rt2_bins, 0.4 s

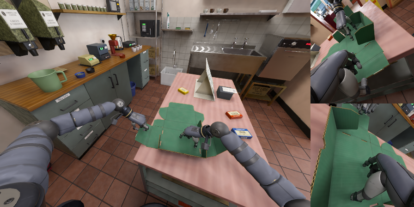R 508 -96 16, 1 0 -100, 46 89 0, 55, tips 15 -1 125, 15 95 126, 6 43 73, -10 41 65, -22 39 58. L 507 200 36, 1 -10 -99, -2 99 -10, 16, tips 17 -24 108, 17 -67 108, 6 -43 74, -10 -40 66, -21 -39 59. Base. Camera 130 21 598, 75 17 -64, 23 -97 0

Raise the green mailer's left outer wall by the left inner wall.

0 128 128 128 128 128 128 100 128 128 128 128 128 128 128 128 128 128 128 128 128 128 128 129 102 149 128 128 128 222 128 126 127 128 128 128 128 128 128 128 128 128 128 128 128 128 128 128
